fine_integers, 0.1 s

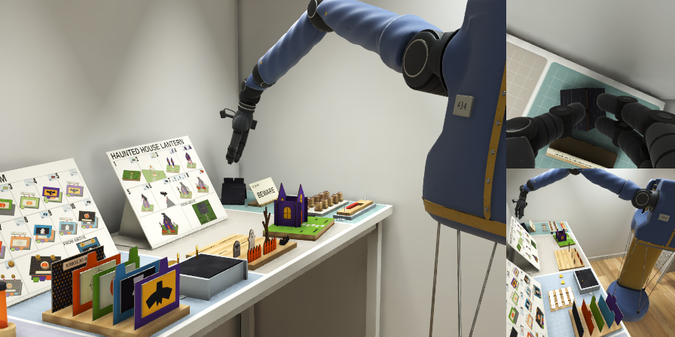R 122 -1319 150, 19 -27 -95, -56 -82 12, 12, tips 0 -18 176, 15 17 178, -15 17 178. Base. Camera 1143 1126 551, -40 -90 -17, -91 41 0
12197,-131898,15042,27888,-8378,3801,1212,0,-1780,17634,1517,1664,17774,-1517,1699,17832,0,0,0

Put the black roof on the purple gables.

12221,-132185,12260,28689,-7370,4202,1238,0,-1869,17627,1517,1664,17769,-1517,1700,17827,5,1,9
